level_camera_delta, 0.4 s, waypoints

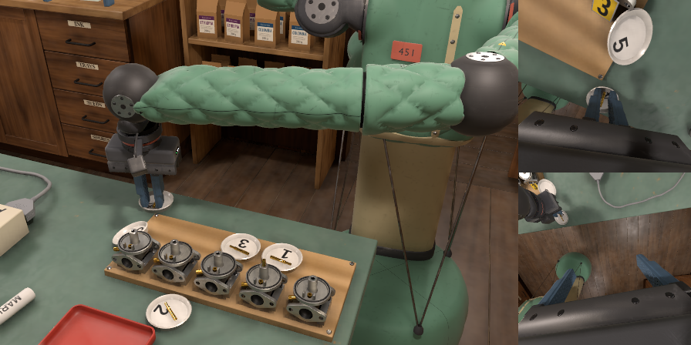R -317 229 924, 0 100 0, -96 0 27, 110. L -188 528 734, 1 100 7, -99 0 10, 14. Camera 553, 0 54 84, 100 0 0

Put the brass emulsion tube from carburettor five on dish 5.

R500500500 L501487500496500501507
